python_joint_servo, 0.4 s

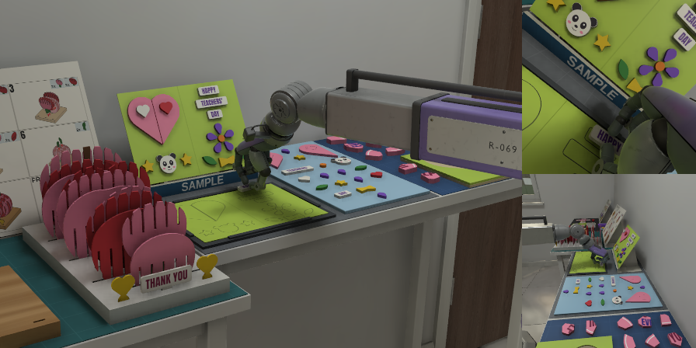R joints 2 87 157 -11 -52 19, 798 -42 7, 0 0 -100, 95 -30 0, 0, tips 18 35 104, 18 61 104, 7 32 70, -8 29 64, -17 31 57. Torso joints 546. Base. Camera -221 1232 601, 58 -75 -33, -78 -62 2
arm.servo_j([0.039, 1.527, 0.157, -0.197, -0.905, 0.337])
arm.gripper.move(0.000)
arm.move_thumb(0.018, 0.035, 0.104)
arm.move_index(0.018, 0.061, 0.104)
arm.move_middle(0.007, 0.032, 0.070)
arm.move_ring(-0.008, 0.029, 0.064)
arm.move_little(-0.017, 0.031, 0.057)
torso.move(0.546)
base.move(0.000, 0.000, 0.000)

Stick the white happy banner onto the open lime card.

arm.servo_j([0.037, 1.508, 0.158, -0.208, -0.889, 0.355])
arm.move_thumb(0.018, 0.042, 0.100)
arm.move_index(0.020, 0.054, 0.100)
arm.move_ring(-0.008, 0.029, 0.062)
arm.move_little(-0.016, 0.031, 0.058)
